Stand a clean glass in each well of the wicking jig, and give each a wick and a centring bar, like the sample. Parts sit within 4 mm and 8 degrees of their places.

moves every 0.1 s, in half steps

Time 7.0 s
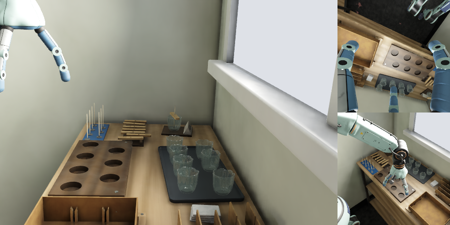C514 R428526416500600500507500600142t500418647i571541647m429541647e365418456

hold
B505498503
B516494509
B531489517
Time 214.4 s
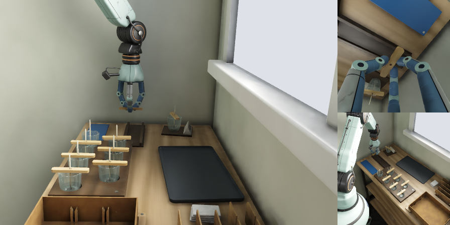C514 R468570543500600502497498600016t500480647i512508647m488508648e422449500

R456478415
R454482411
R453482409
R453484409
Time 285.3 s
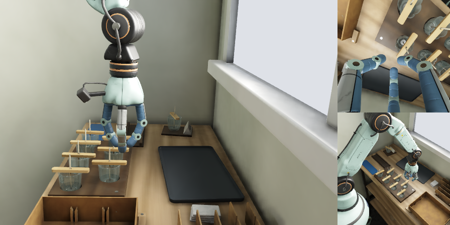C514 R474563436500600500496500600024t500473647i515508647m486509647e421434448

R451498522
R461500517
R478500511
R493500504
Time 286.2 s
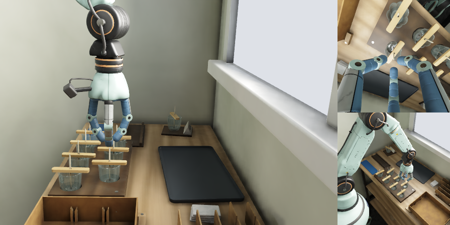C514 R467562439500600500485500599020t500478647i514508647m486508647e416429450

R503504501500450500500t500505500i499500500m500499500
R503508501500456500500t500502501m496502502
R500506500500466500500t500499503
Rt500503499i497499498m504499498
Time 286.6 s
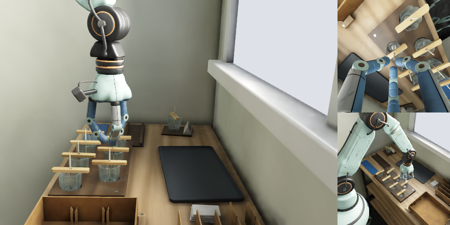C514 R467563439500600500454500589014t500482646i512507646m488506646e416430450

R500502500500496500500t500513493i484490489m517491489
Rt500501501i502501501m499501501
Rt500498502
R500502500
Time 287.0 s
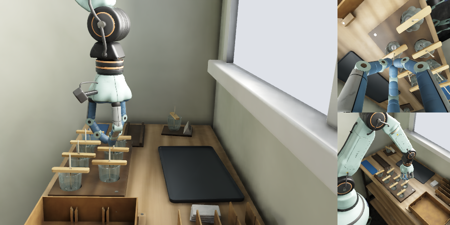C514 R467563439500600500453500588007t500487646i510505645m491505645e417430450

R500516500t500498501
R500532500
R500538500
R498534501
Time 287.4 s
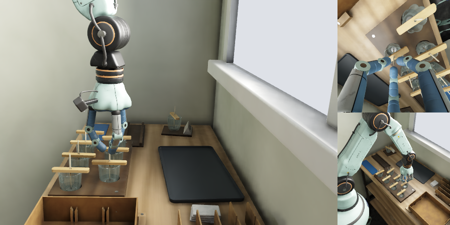C514 R467569439500600500453500588014t500485647i513507647m487507647e420433449

R498520501
hold
hold
Rt500505500i495497500m504498500
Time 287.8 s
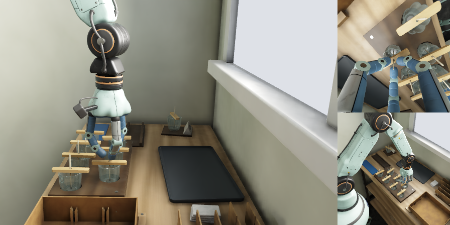C514 R467571440500600500453500588014t500485647i513508647m487507647e422434449

hold
Rt500505500i495497500m505497500
Rt500505500i494497499m505497500
Rt500505500i495497500m505497500
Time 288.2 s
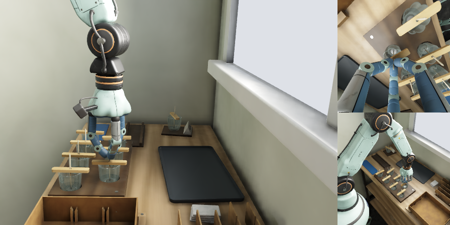C514 R467571440500600500453500588001t500491647i507504647m492504647e422434449

Rt500505500m505497500
Rt500502499i496498498m504498498
Rt500504497i493496495m506496495
hold
Ri494497496
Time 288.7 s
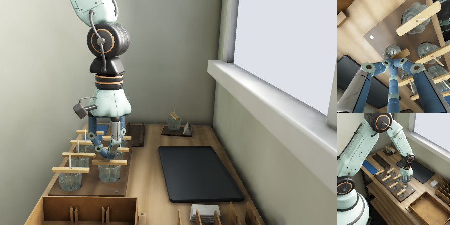C514 R467571440500600500453500588000t500492647i506503647m493504647e422434449

Ri495497497m506497497
hold
hold
R500492500
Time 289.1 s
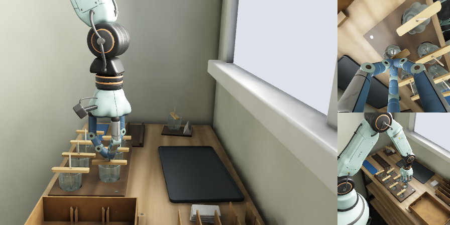C514 R467571440500600500453500588000t500492647i506503647m493504647e422434449

R500486500
R500488500
hold
hold
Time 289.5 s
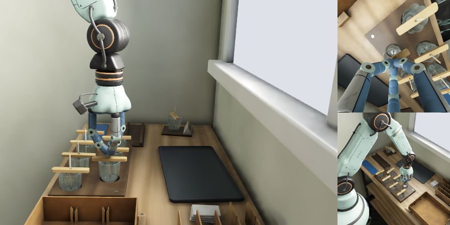C514 R467569440500600500453500588000t500492647i506503647m493504647e421433449

hold
hold
R500502500
R499504498
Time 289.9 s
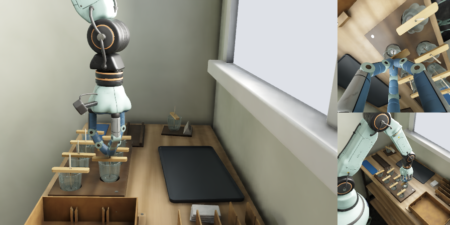C514 R467569440500600500453500588000t500492647i506503647m493504647e421433449

R499506498
R499508498
R500508500
R500510500
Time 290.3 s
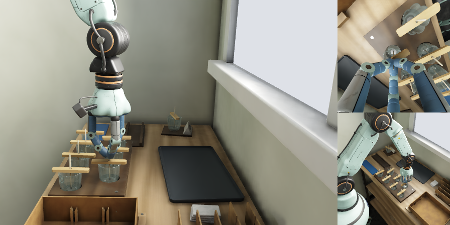C514 R467571439500600500453500588000t500492647i506503647m493504647e422434449

R500510500
R500510500
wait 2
Rt500502499i496498498m504498498
R500504500t500501499i499499499m501499499
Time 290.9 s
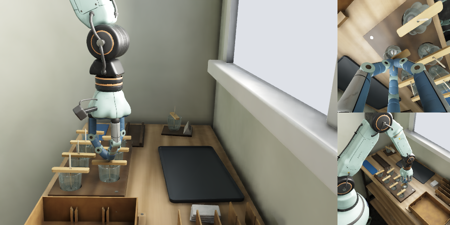C514 R467572439500600500453500588000t500492646i506503647m493504647e423435449

R497504504t500499500i501501500m499501500
R496504506t500497500i503502500m497502500
R494504510t500495500i504503500m496503500
R493502512t500492500i507504500m494504500
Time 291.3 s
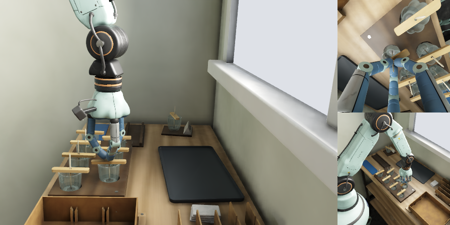C514 R466573441500600500453500588006t500488646i509505646m490506646e423435449

R495500509t500494500i505503500m495503500
Rm497501500
hold
hold
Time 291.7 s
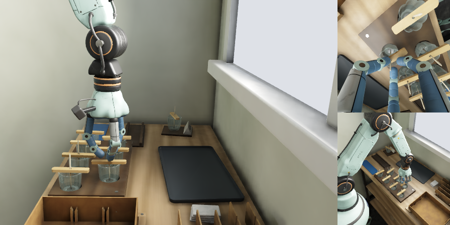C514 R465573442500600500453500588015t500484646i513508646m487508647e422435450

R501500497
R503500496
R503500496
R503500496
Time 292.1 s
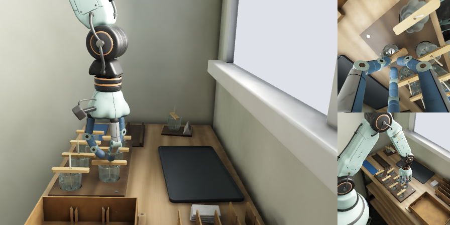C514 R466573441500600500453500588015t500484646i513508646m486507647e423435450

R500500496
R502500495t500501500
R504496494
R504492494
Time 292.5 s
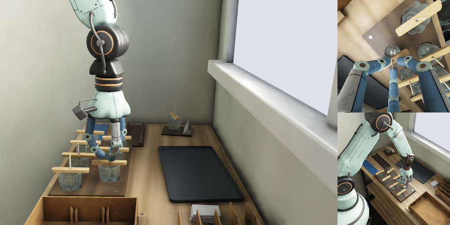C514 R467572440500600500453500588015t500484646i513508646m486507647e423435449

R503474496
R502452504
R500432518
R499426534
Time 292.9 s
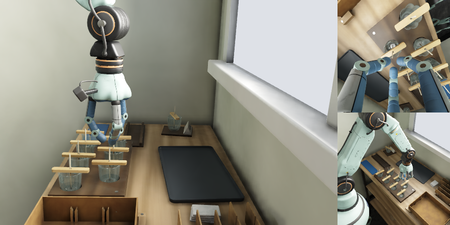C514 R467561442500600500453501588015t500484646i513508646m486507647e416430451

R498442559
R498472577
R498506577
R498530563
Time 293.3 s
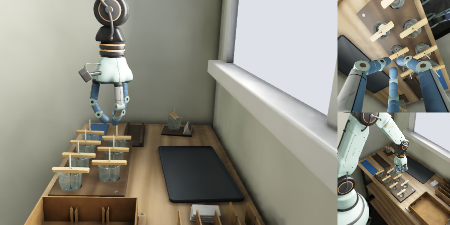C514 R466557457500600499453501588015t500485646i513508646m486507647e411426457

R499538538
R500536518
R500522504
hold
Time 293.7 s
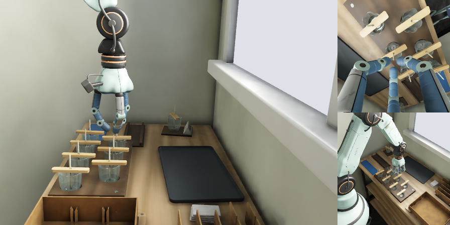C514 R466563461500600500453500588015t500485646i513508646m486507647e416429459

R502500499
hold
R500502500
R500518500
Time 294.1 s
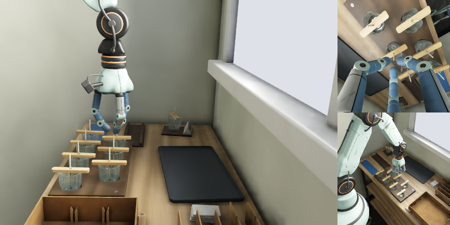C514 R466563461500600500453500588015t500485646i513508646m486507647e416429459

R501534502
R501538502
R500532500
R500520500
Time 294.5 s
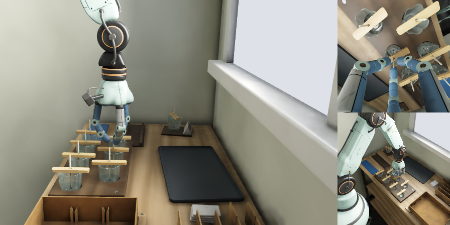C514 R466571461500600500453500588015t500485646i513508646m486507647e421433459

hold
R500500500
hold
Rt500504500i496498500m504498500
hold
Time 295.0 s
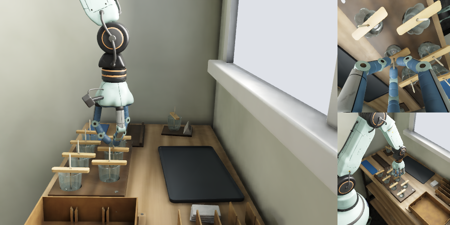C514 R466571461500600500453500588012t500486646i512507647m488507647e422434459

Rt500504500i496498500m504498500
Rt500504500i496497500m505498500
Rt500504500i496497500m505498500
Rt500504500i496497500m505497500
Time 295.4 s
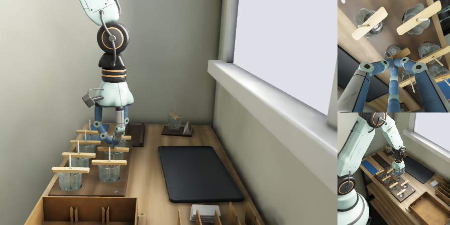C514 R466571461500600500453500588002t500491646i508504647m493505647e422434459

Rt500504501i495497500m504497500
Rt500501499i497499498m503498498
Rt500504497i493497495m506496495
hold
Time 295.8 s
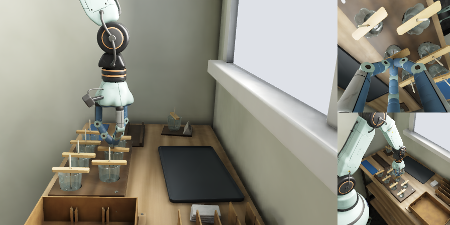C514 R466571461500600500453500588000t500492647i507504647m494504647e422434459

Ri495497497m505497497
hold
hold
hold
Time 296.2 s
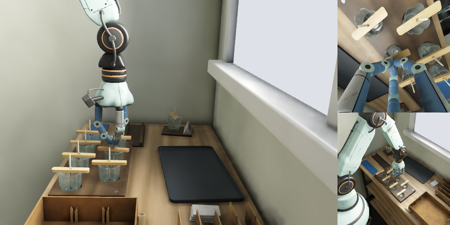C514 R466571461500600500453500588000t500492646i507504646m494503647e422434459

hold
R500492500
R500486500
R500488500
R500496500
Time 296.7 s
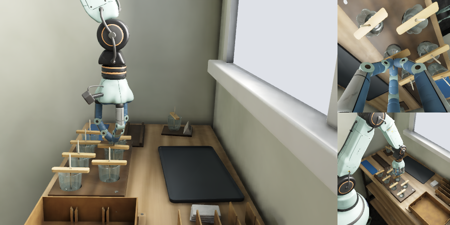C514 R466569461500600500453500588000t500492646i507504646m494503647e420433459

hold
hold
hold
hold
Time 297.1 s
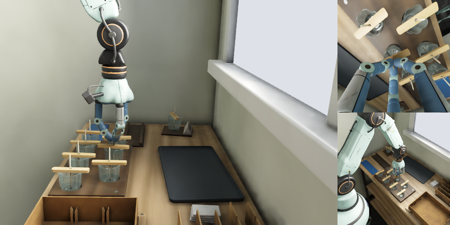C514 R466569461500600500453500588000t500492646i507504646m494503647e420433459

R497502499504500498500
R497504499505500497500
R499504498
R500506500i495496497m506498497
